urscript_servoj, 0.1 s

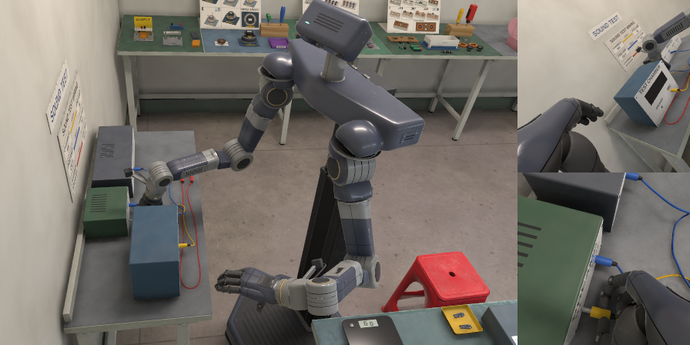R joints 23 24 -33 71 -2 -81 134, 551 -251 27, 52 31 -80, -34 -78 -52, 1, tips 15 35 106, 24 57 109, 6 45 63, -10 43 56, -22 42 51. L joints 85 32 -49 97 88 -94 -61, 420 311 256, 27 -34 -90, -56 71 -44, 96, tips 15 12 123, 21 -106 124, 4 -106 125, -13 -107 122, -28 -104 102. Torso joints 683. Base. Camera 765 919 1198, -39 -68 -62, -89 44 9
servoj([0.4090, 0.4186, -0.5787, 1.2335, -0.0312, -1.4089, 2.3359]) # right
rq_move(251) # right
set_thumb([0.015, 0.035, 0.106]) # right
set_index([0.024, 0.057, 0.109]) # right
set_middle([0.006, 0.045, 0.063]) # right
set_ring([-0.010, 0.043, 0.056]) # right
set_little([-0.022, 0.042, 0.051]) # right
servoj([1.4801, 0.5543, -0.8526, 1.7010, 1.5309, -1.6332, -1.0731]) # left
rq_move(0) # left
set_thumb([0.015, 0.012, 0.123]) # left
set_index([0.021, -0.106, 0.124]) # left
set_middle([0.004, -0.106, 0.125]) # left
set_ring([-0.013, -0.107, 0.122]) # left
set_little([-0.028, -0.104, 0.102]) # left
set_torso([0.683])
set_base([0.000, 0.000, 0.0000])

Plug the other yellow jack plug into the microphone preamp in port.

servoj([0.3988, 0.4449, -0.5738, 1.2076, -0.0201, -1.4004, 2.3337]) # right
rq_move(255) # right
set_thumb([0.019, 0.053, 0.095]) # right
set_index([0.022, 0.039, 0.096]) # right
set_base([0.000, 0.000, 0.0002])
